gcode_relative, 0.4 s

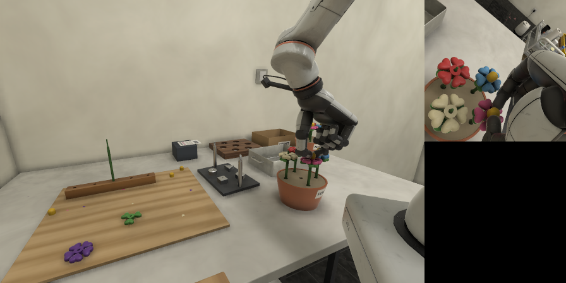R 229 -284 165, 3 8 -100, -73 -68 -8, 3, tips 24 49 155, 26 82 156, 9 64 89, -14 61 80, -31 60 72. Base. Camera 290 298 365, 37 -89 -27, -92 -38 -1

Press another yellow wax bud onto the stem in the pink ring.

G91 G1 X0.2 Y-0.3 Z5.5 A0.0 B0.0 C0.0 S0.0
